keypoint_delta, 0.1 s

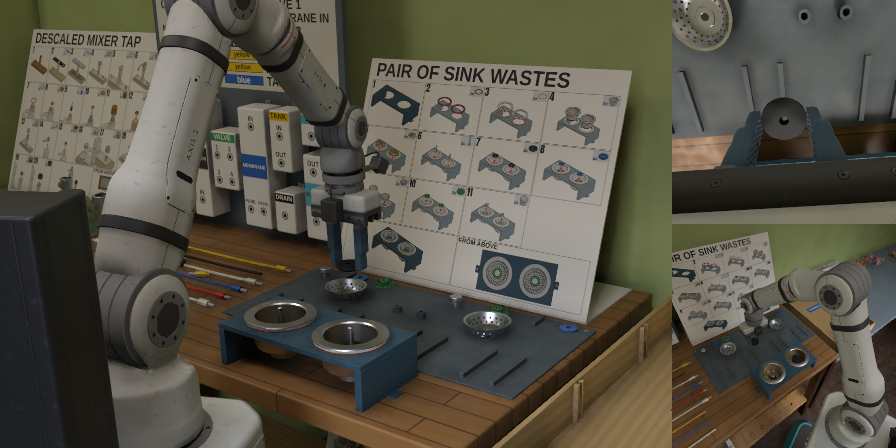R -4 501 1433, 1 100 1, 77 0 -63, 41. Camera 618, -1 29 96, 100 5 0

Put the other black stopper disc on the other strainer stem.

R460500460504499495495499503
